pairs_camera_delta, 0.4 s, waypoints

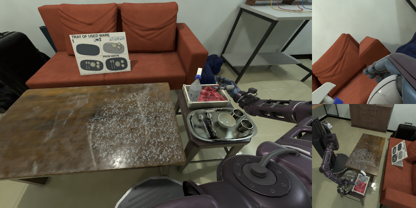R 325 -116 625, -89 -32 31, 45 -68 58, 81, tips 12 -9 104, 18 86 105, 4 88 105, -10 88 102, -23 87 87. Base. Head -24 49. Camera 572, 0 -66 -75

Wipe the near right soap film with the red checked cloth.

position x=+12 y=-28 z=+49 rotation rx=+0.3 ry=+24.6 rz=-11.2 thumb thumb_x=+0 thumb_y=+0 thumb_z=+1 index index_x=+0 index_y=+2 index_z=+0 middle middle_x=+0 middle_y=+1 middle_z=+0 ring ring_x=+0 ring_y=+0 ring_z=+0 little little_x=+0 little_y=+0 little_z=-1 | base forward=+0 left=+0 turn_left=+0.0
